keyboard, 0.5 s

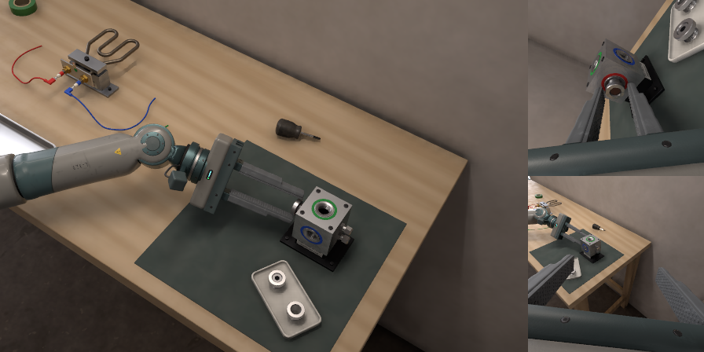R 315 571 185, -12 43 90, 99 7 10, 128. L 93 841 603, 93 24 -27, -35 78 -52, 37. Camera 906, 4 78 62, 100 -5 0

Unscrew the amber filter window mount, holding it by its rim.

R> w1 L> a1 w1 i5 l3
